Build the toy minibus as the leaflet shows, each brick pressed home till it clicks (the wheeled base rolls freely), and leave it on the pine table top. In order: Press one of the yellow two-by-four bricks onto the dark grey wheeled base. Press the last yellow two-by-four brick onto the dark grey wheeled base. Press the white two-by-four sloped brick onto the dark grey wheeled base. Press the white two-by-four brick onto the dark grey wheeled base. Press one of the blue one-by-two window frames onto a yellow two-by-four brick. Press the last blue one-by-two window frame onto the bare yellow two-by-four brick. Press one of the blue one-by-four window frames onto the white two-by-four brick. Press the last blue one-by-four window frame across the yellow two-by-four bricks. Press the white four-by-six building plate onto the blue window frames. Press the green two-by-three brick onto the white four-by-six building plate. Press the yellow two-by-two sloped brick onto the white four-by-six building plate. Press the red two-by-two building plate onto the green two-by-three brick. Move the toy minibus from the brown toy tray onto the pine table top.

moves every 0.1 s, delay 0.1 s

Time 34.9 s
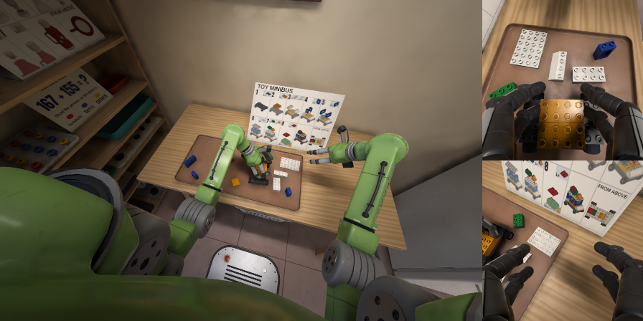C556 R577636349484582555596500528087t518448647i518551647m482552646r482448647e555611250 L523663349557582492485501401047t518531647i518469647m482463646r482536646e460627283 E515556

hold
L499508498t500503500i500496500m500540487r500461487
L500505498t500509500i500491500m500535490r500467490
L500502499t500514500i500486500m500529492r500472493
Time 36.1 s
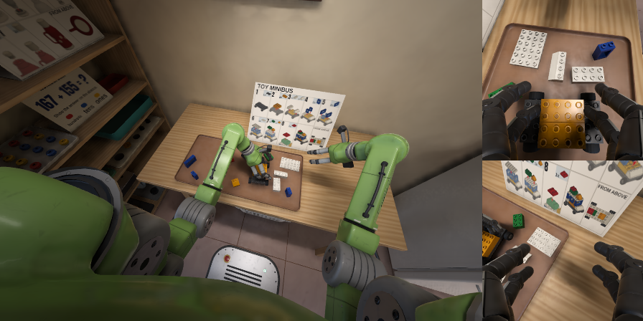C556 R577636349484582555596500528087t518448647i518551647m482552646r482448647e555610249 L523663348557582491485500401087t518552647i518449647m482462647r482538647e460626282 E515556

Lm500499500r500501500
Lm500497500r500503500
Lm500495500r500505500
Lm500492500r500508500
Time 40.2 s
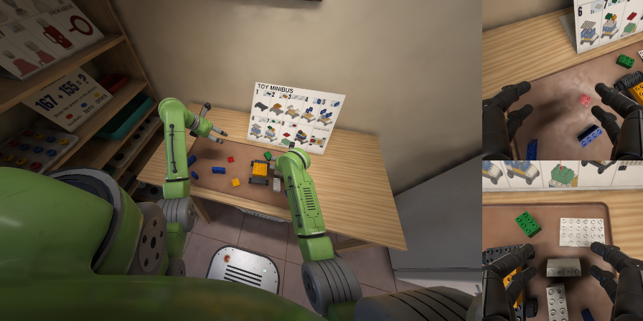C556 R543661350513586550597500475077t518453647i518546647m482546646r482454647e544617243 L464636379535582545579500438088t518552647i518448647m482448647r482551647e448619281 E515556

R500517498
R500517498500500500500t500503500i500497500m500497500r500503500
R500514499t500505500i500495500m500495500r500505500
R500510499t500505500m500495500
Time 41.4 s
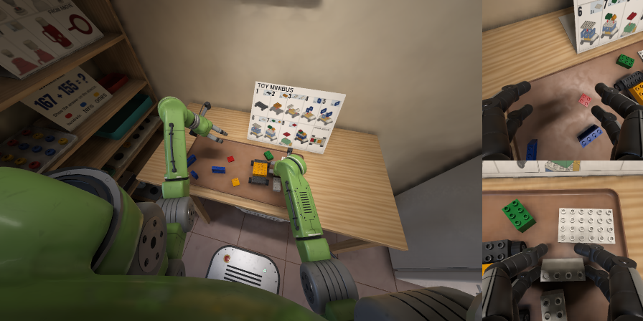C556 R543670350513586550597500475025t518477644i518518642m482537646r482463647e544621242 L464635378535582545579500438088t518552647i518448647m482448647r482551647e448618281 E515556

hold
hold
R500492499t500499500r500503499
R498483500m500497500r500504499
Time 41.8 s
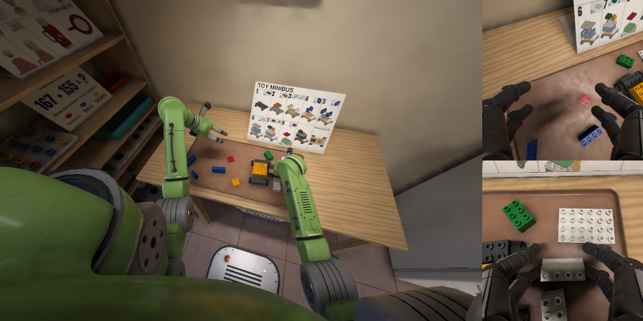C556 R543670350513586550597500475056t518464647i518536646m482538647r482461647e544621242 L464635378535582545579500438088t518552647i518448647m482448647r482551647e448618281 E515556

R491472504500499500500
R483464508500498500500t500503500i500497500m500499500r500501500
R476460512500497500500t500507499i500491499m500490499r500510499
R470462515499496500500t500516497i500477495m500476495r500523496
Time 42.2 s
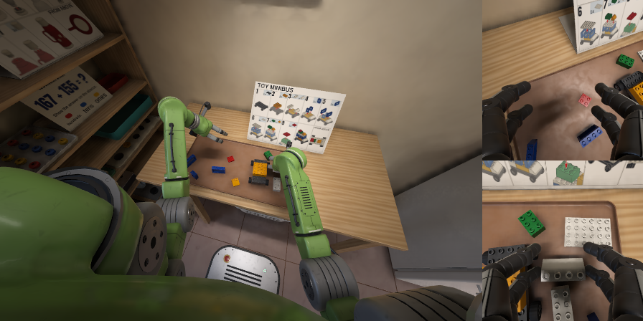C556 R540660352512586550597500477056t518464647i518536646m482539647r482462646e543618245 L464635379535582545579500438088t518552647i518448647m482448647r482551647e447618281 E515556

R467471516499496500500t500523493i500467489m500464489r500536489
R468482517500496500500t500495501i500507501m500496500r500504500
R471499515500497500500m500496500
R475510512500497500500t500488504i500519506m500492500r500508500
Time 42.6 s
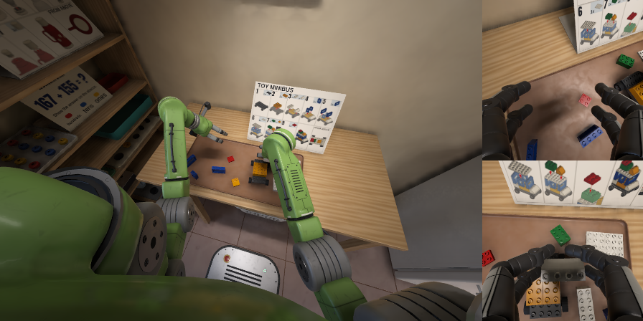C556 R527648359510586550598499482015t518481643i518512641m482537647r482463646e539612254 L464635378535582545579500438088t518552647i518448647m482448647r482551647e448618281 E515556

R482517507m500490500r500510500
R489515504501498501500m500488499r500511499
R495509501m500487499r500512499
R499503500m500486498r500514499
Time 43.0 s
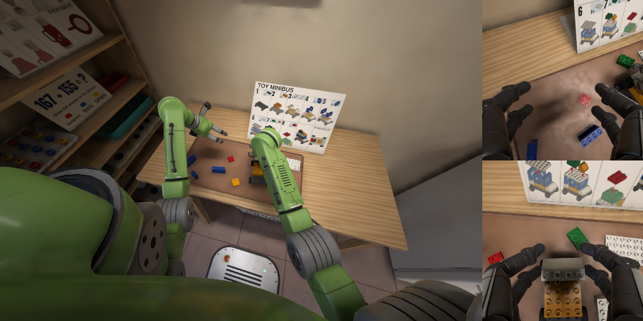C556 R519654363508586550599499485046t518469647i518531647m482538648r482462647e536613259 L464635378535582545579500438088t518552647i518448647m482448647r482551647e448618281 E515556

Rm500485498r500515498
Rm500484498r500516498
Rm500483497r500517497
Rm500482497r500519497
Rm500481496r500520496
R501501498m500480496r500521496
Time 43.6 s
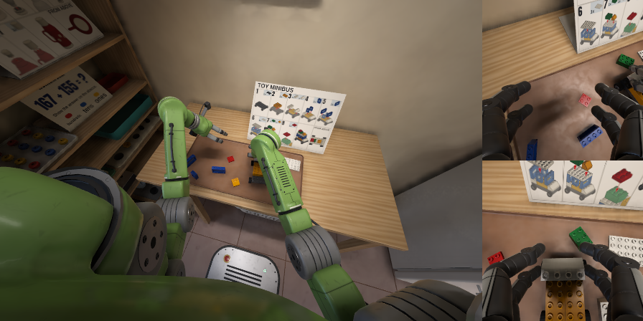C556 R518655363508586551599500485046t518469647i518531647m482537648r482463648e536613259 L464635378535582545579500438088t518552647i518448647m482448647r482551647e448618281 E515556

R502503497m500478495r500522495
R502504497r500523495
R501504498m500477494r500524494
R500506499m500475494r500525494
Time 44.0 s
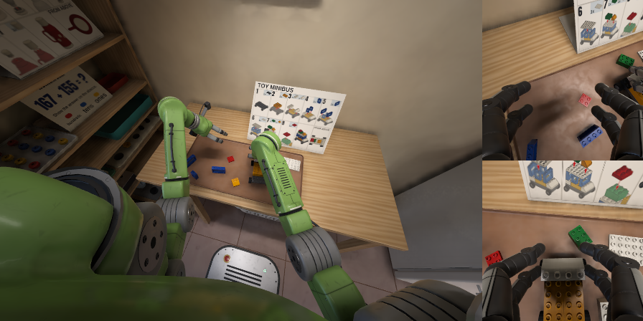C556 R519656363508586551599500485046t518469647i518531647m482537647r482463648e536614258 L464635378535582545579500438088t518552647i518448647m482448647r482551647e448618281 E515556

R500508499r500526494
R500507499m500473493r500527493
R501505499m500472493
R501503498m500471492r500529492
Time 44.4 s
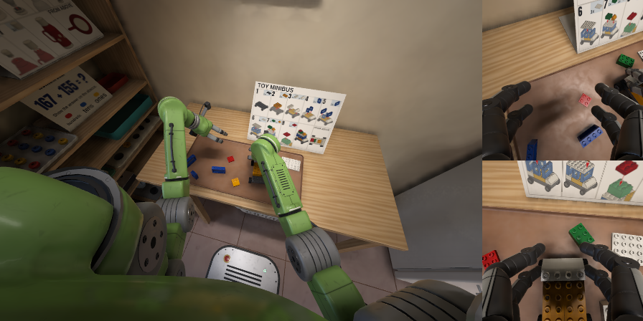C556 R518659363508586551599500485046t518469647i518531647m482537647r482463647e536615258 L464635378535582545579500438088t518552647i518448647m482448647r482551647e448618281 E515556

R500502498
R500501498m500469491r500530491
R500501499r500531491
R501502499m500468491r500532490
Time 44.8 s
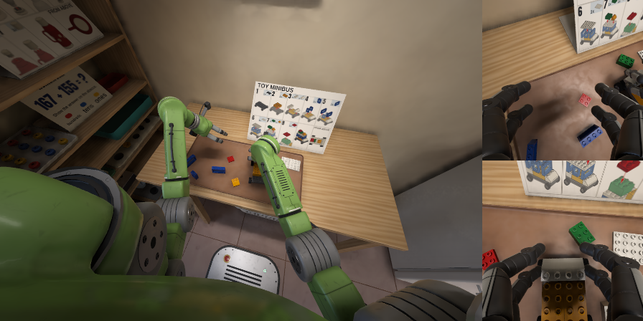C556 R518660363508586551599500485046t518469647i518531647m482537647r482463647e536615257 L464635378535582545579500438088t518552647i518448647m482448647r482551647e448618281 E515556

R501502499m500467490r500533490
R501503499m500466489r500534489
R500503499m500465489
R500504498m500464489r500535488
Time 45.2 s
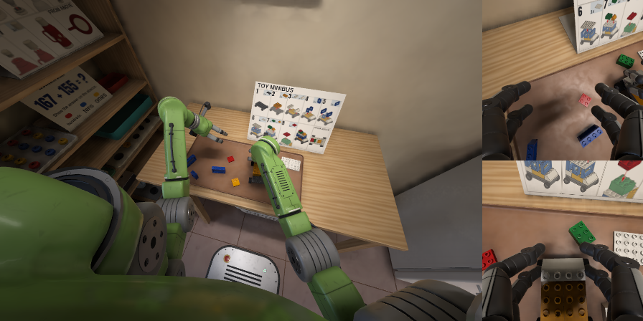C556 R519661363508586551599500485046t518469647i518531647m482537647r482464647e536616257 L464635378535582545579500438088t518552647i518448647m482448647r482551647e448618281 E515556

R501505498m500463488r500536488
R501507498m500462488r500537488
R501509498m500461487r500538487
R501512498m500460487
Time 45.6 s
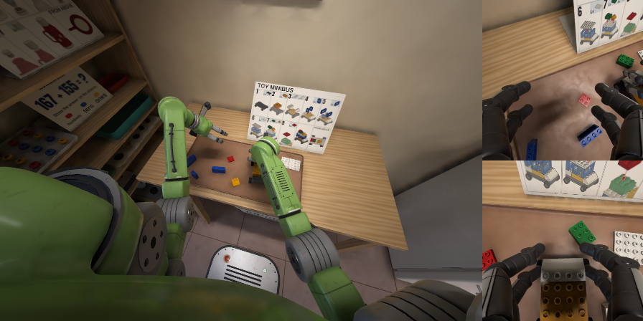C556 R519662363508586551599500485046t518469647i518531647m482537647r482464647e537616258 L464635379535582545579500438088t518552647i518448647m482448647r482551647e448618282 E515556

R501514498m500460486r500539487
R501515498m500459486r500540487
R501514497m500458486
R501514497r500541486
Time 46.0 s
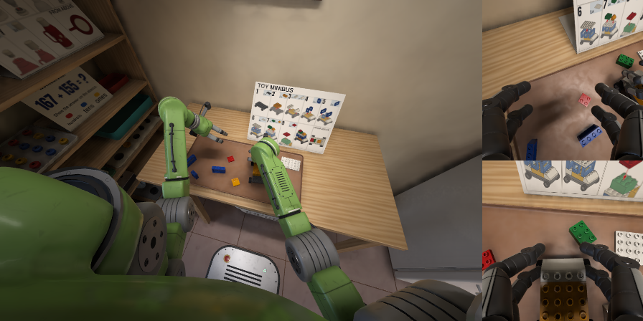C556 R519663364508585552599500485046t518469647i518531647m482537646r482464646e537616258 L464635379535582545579500438088t518552647i518448647m482448647r482551647e448618282 E515556

R501514497m500458486r500542486
hold
hold
hold
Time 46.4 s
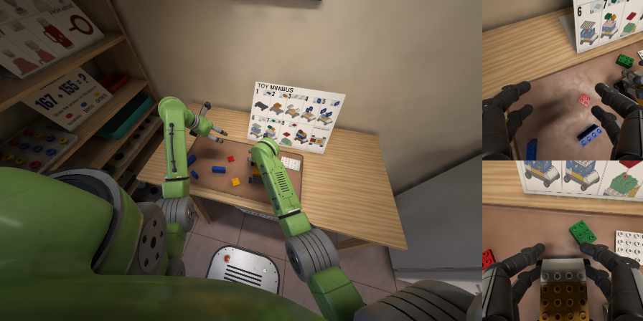C556 R519663364508585552599500485046t518469647i518531647m482537646r482464646e537616258 L464635379535582545579500438088t518552647i518448647m482448647r482551647e448618282 E515556

R501510498t500493500i500507500m500463489r500536489
R501506498t500487500i500512500m500469491r500531491
R500503499t500483500i500517500m500475494r500524494
R500500499t500485500i500515500m500480497r500519497
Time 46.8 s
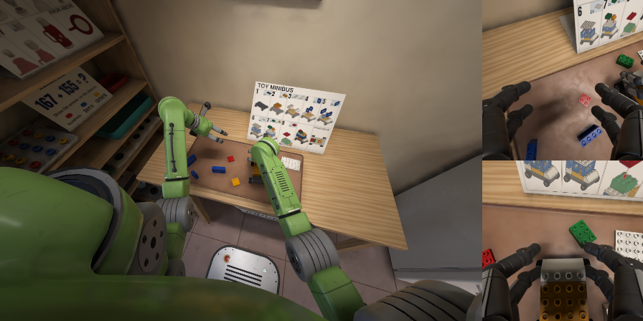C556 R519662363508586551599500485063t518460647i518539647m482537646r482464646e537616258 L464635379535582545579500438088t518552647i518448647m482448647r482551647e448618282 E515556

R500499499m500483497r500516497
Rm500485498r500513498
R500500498m500488499r500511499
Rm500491499r500508499
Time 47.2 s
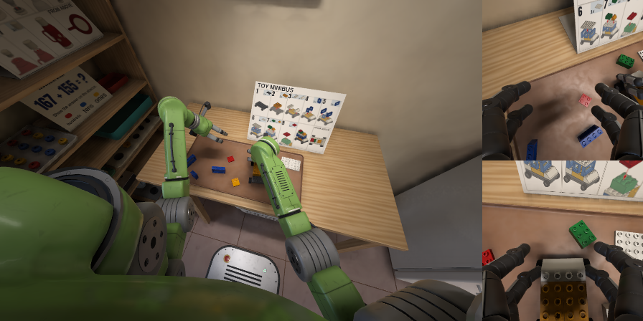C556 R519662363508586551599500485087t518448647i518551647m482537647r482463646e536616258 L464635378535582545579500438088t518552647i518448647m482448647r482551647e448618281 E515556

Rm500494500r500505500
Rm500496500r500502500
Rm500499500r500499500
Rm500501500r500497500
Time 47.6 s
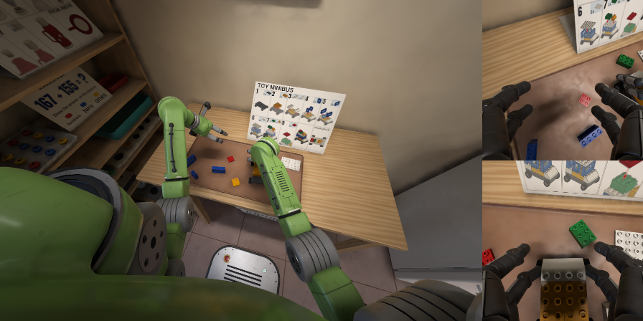C556 R518662363508586551599500485087t518448647i518551647m482538647r482462647e536616257 L464635378535582545579500438088t518552647i518448647m482448647r482551647e448618281 E515556

Rm500504500r500495500
Rm500506500r500492500
Rm500509500r500490500
Rm500509500r500491500
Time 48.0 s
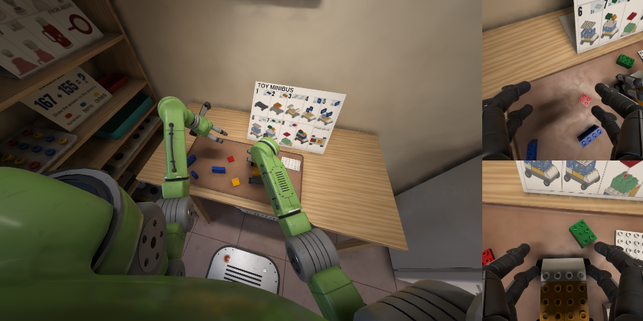C556 R518662363508586551599500485087t518448647i518551647m482543647r482456647e536616257 L464635378535582545579500438088t518552647i518448647m482448647r482551647e448618281 E515556

Rm500507500
hold
R501498499 L502499498t500495500i500502500m500502500r500498500
R501493499 L506499496500502500500i500504500m500505500r500496500
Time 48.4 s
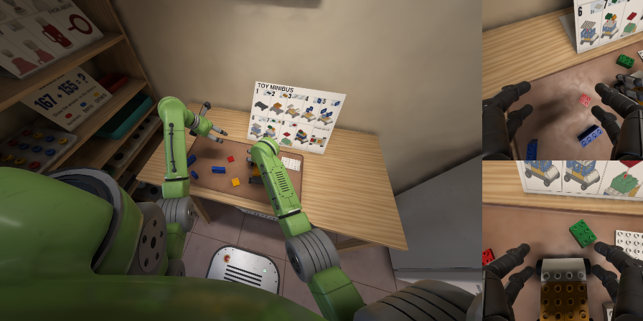C556 R518662363508586551599500485087t518448647i518551647m482551647r482449647e536616257 L464635378535582545579500438088t518552647i518448647m482448647r482551647e448618281 E515556

R503487498 L512499492500505500500r500496500
R510478496500498500500 L521499486500509500500t500501500i500501500m500501500r500499500
R520470494501496500500 L530499482500512500500t500493500i500512500m500512500r500488500
R529464492501494500500 L535499481500513500500t500501500i500502500m500501500r500498500
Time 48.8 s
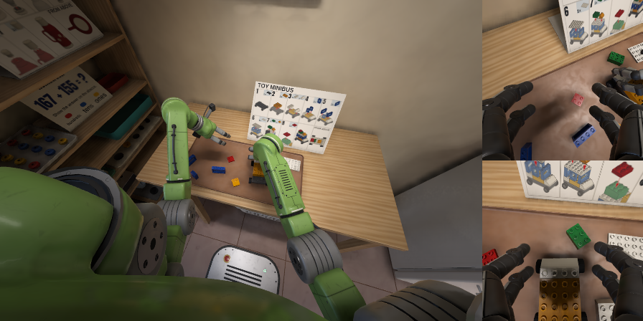C556 R521656362507586551599500487087t518448647i518551647m482551647r482449647e537615257 L470635374539582542573500432080t518548647i518452647m482453647r482548647e449618280 E515556

R536462491501493500500 L536499481500514500500t500497500i500506500m500507500r500493500
R538463491501493500500 L535499483500514500500t500502500i500496500m500496500r500504500
R539467491501492500500 L536500484500514499500
R538475490501492499500 L536500483500514499500
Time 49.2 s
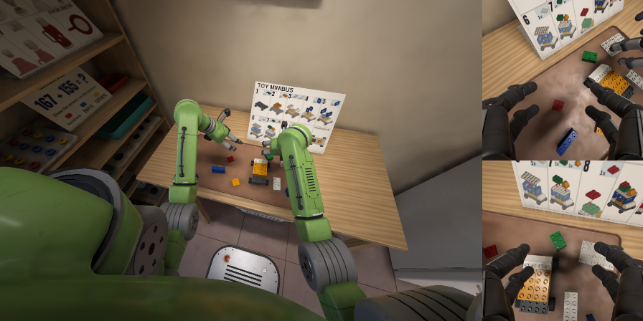C556 R535641359501585553600500497087t518448647i518551647m482551647r482449647e542611253 L485635368546582534558501419074t518545647i518456647m482457647r482543647e451618278 E515556

R538484490501492499500e506496496 L535499481500514500500e507503502
R538493490501493500500 L535499480500514500500
R538497490501493500500 L535499479500514499500
R538499490501492500500 L535500477499514499500
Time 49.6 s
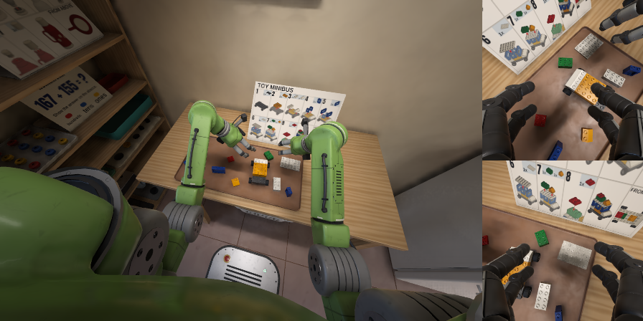C556 R550635355495584555600500508088t518448647i518551647m482551647r482449647e546610249 L500635360552582524541501409077t518546647i518454647m482454647r482546647e454618277 E515556

R538500490501492500500 L535500475499514500500
R538500490501493500500 L533503473500514500500
R537500490501493500500 L532508470500514500500
R534499491501493500500 L532517472500514499500
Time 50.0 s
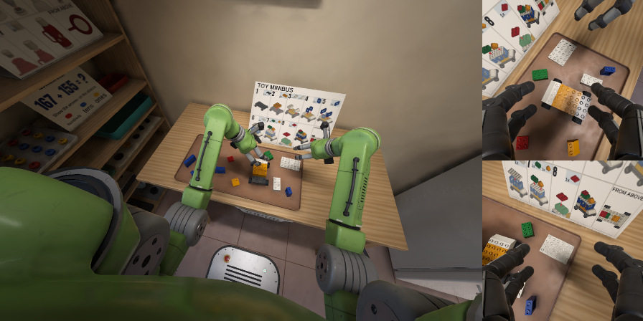C556 R566635351489583555598500520088t518448647i518551647m482551647r482449647e550610248 L514636349555582513522500403077t518546647i518454647m482454647r482546647e456618276 E515556

R529499492501494500500 L533526476500514499500
R521499495501496500500 L533533478500514499500
R513500497500498500500 L533537479500514500500
R506499498 L530536481500512500500
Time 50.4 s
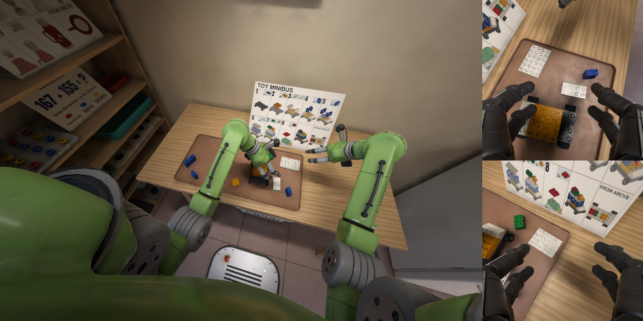C556 R576635349484582555596500527088t518448647i518551647m482551647r482449647e554610249 L528647339557582502503500400077t518546647i518454647m482454647r482546647e458622274 E515556

L525533483500511499500
L517525488500508499500
L511517492500505499500
L505508496
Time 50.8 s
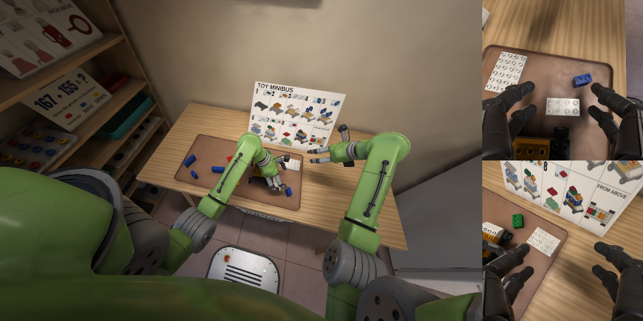C556 R577635349484582555596500527088t518448647i518551647m482551647r482449647e555609249 L537660333557582493488500401077t518546647i518454647m482454647r482546647e461626274 E515556

hold
hold
L499504500t500498500i500502500m500502500r500498500
L499508501t500497500i500505500m500505500r500495500
L499513500t500489498i500517498m500517498r500483498
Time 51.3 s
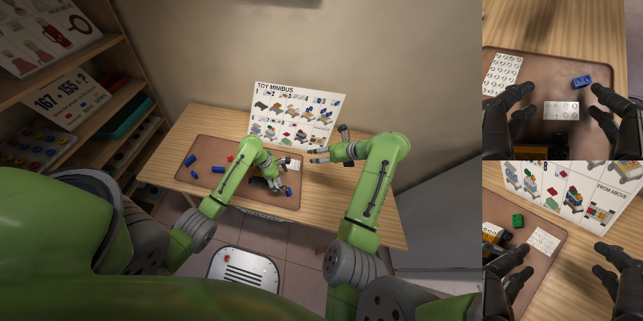C556 R577635349484582555596500527088t518448647i518551647m482551647r482449647e555609249 L538662332557582493488500401076t518546647i518454647m482454647r482546647e461627274 E515556

L499516500t500497500i500503500m500503500r500497500
L499515499t500495500i500504500m500503500r500497500
L499511499t500495500i500507500m500506500r500494500
L499506499t500493499i500511499m500511499r500489499
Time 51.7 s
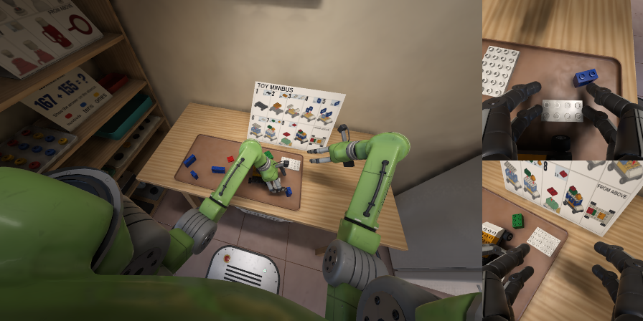C556 R577635349484582555596500527088t518448647i518551647m482551647r482449647e555609249 L538668333557582493488500401062t518539647i518462647m482462647r482538647e461628273 E515556

Lt500494499i500510498m500512498r500487498
Lt500502500i500495500m500501500r500498500
hold
hold
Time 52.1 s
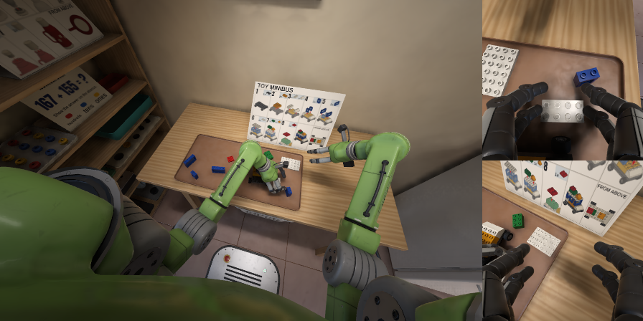C556 R577635349484582555596500527088t518448647i518551647m482551647r482449647e555610250 L538669333557582493488500401046t518533646i518471645m482463646r482538646e461629273 E515556

Lr500497500
R499499499 L499498499r500496500
L499487499m500503500
L500476499r500495500
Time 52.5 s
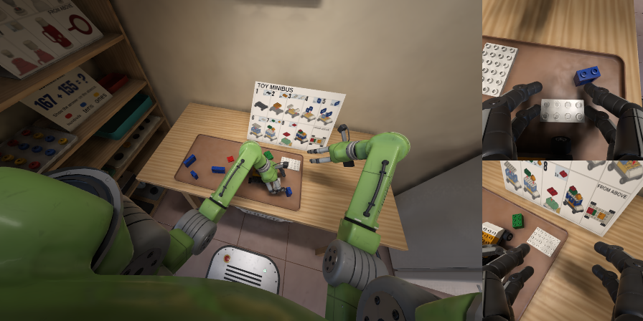C556 R577635349484582555596500527088t518448647i518551647m482551647r482449647e555609249 L538669333557582493488500401056t518536646i518464646m482462647r482539647e461629273 E515556

L500469499m500504500
L500471499
L499481499m500505499
Lr500495499
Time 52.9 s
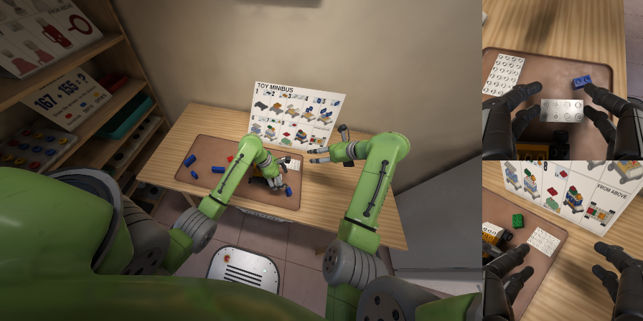C556 R577635349484582555596500527088t518448647i518551647m482551647r482449647e555610249 L538659333557582493488500401056t518536646i518464646m482461647r482538647e461625274 E515556

Lm500506499
Lm500506500
Lr500494499
Lm500507500
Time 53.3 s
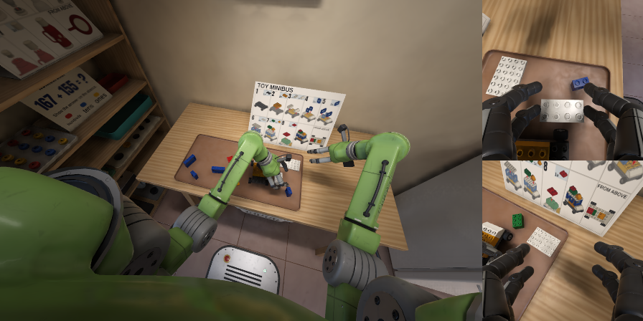C556 R577635349484582555596500527088t518448647i518551647m482551647r482449647e555610249 L538657333557582493488500401056t518536646i518464646m482462646r482538647e461625274 E515556

B498501500
B496502500
L499499499 B495503500
Lm500508499r500493499 B494503500
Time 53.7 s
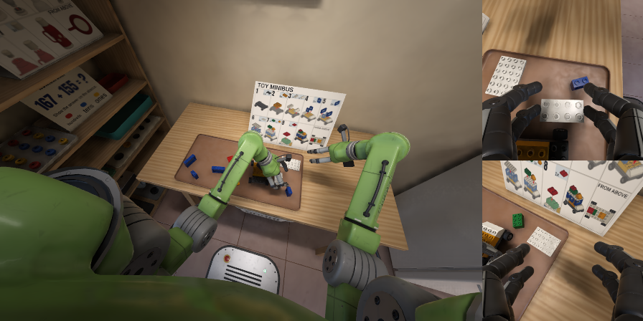C556 R577635348484582555596500527088t518448647i518551647m482551647r482449647e554609249 L538657332557582493488500401056t518536646i518464646m482462647r482538646e461625274 E515556

Lr500493500 B492503500
B491504500
Lm500508499r500492500 B491505500
Lm500509499 B491505500
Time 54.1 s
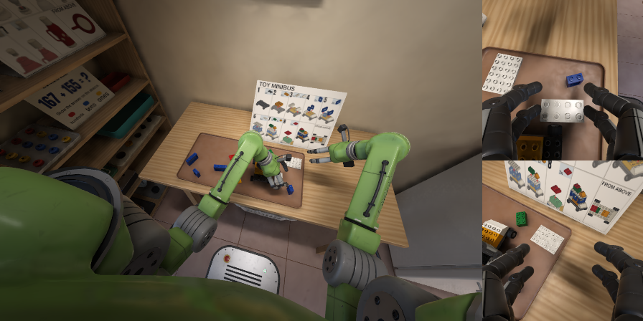C556 R577635349484582555596500527088t518448647i518551647m482551647r482449647e554609249 L538657333557582493488500401056t518536646i518464646m482462647r482538647e461625274 E515556

B490504500
Lr500491499 B490504500
B491505500
B492505500
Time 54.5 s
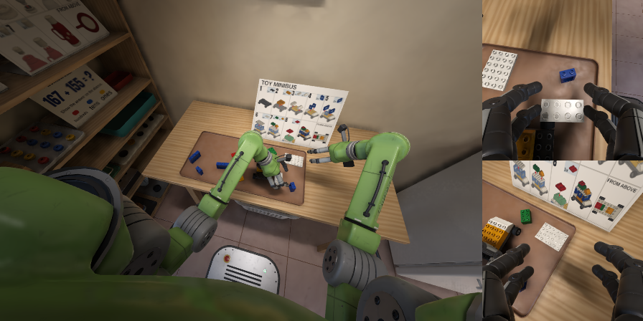C556 R577635349484582555596500527088t518448647i518551647m482551647r482449647e555609249 L538657333557582493488500401056t518536646i518464646m482462647r482538647e462625274 E515556

Lr500491498 B492504500
Lm500510498r500490498 B493503500
B494503500
B496502500
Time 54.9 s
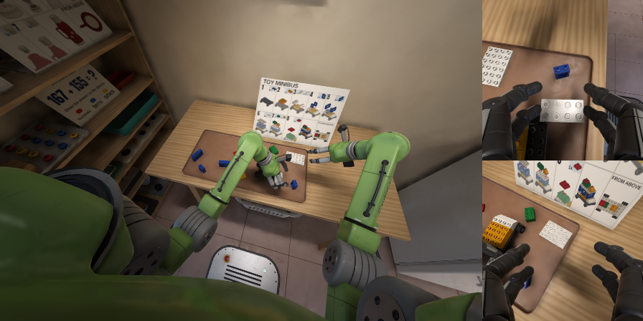C556 R577635349484582555596500527088t518448647i518551647m482551647r482449647e555610249 L538657333557582493488500401056t518536646i518464646m482462647r482538647e462625274 E515556

B497502500
Lr500490498
Lr500489498 B499501500
B498500500
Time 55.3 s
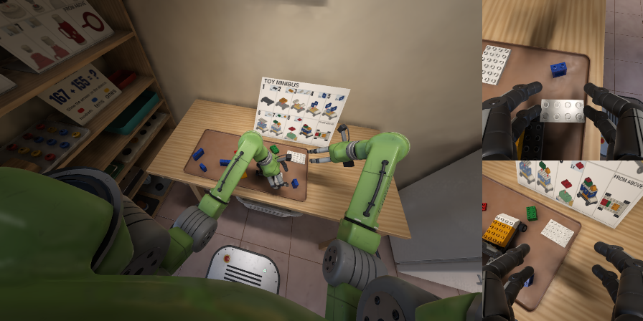C556 R577635349484582555596500527088t518448647i518551647m482551647r482449647e555610250 L538657333557582493488500401056t518536646i518464646m482463646r482538647e461625274 E515556

Lm500511498 B497501500
Lm500511499 B495502500
Lr500489499 B494503500
B493504500
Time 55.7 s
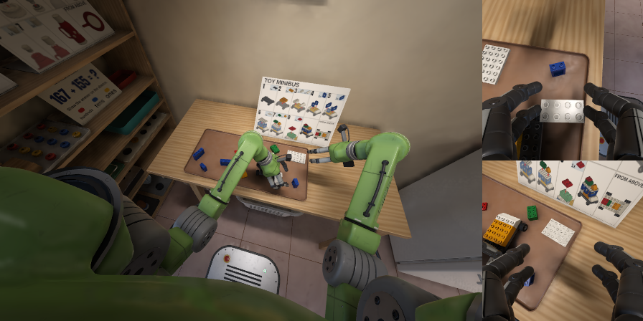C556 R577635349484582555596500527088t518448647i518551647m482551647r482449647e554609249 L538657333557582493488500401056t518536646i518464646m482462646r482537646e461625274 E515556

Lm500512499 B492504500
B491504500
Lr500488498 B490505500
Lm500512498 B490505500
